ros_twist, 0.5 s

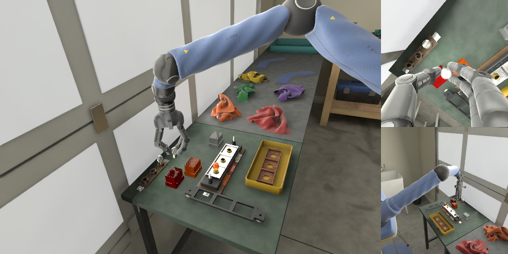R 902 -40 917, 1 -1 -100, -67 -75 0, 13, tips 0 -18 176, 15 16 177, -15 20 178. Base. Camera 373 521 1465, 52 -68 -51, -82 -57 -9

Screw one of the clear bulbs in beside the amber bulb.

twist: {linear: {x: -0.211, y: -0.157, z: 0.007}, angular: {x: 0.00, y: -0.01, z: 0.57}}
gripper: {position: 0.000}
thumb: {thumb_x: 0.000, thumb_y: 0.005, thumb_z: -0.001}
index: {index_x: 0.000, index_y: -0.003, index_z: 0.000}
middle: {middle_x: 0.000, middle_y: -0.004, middle_z: -0.001}
cmd_vel: {linear: {x: 0.000, y: 0.000}, angular: {z: 0.000}}
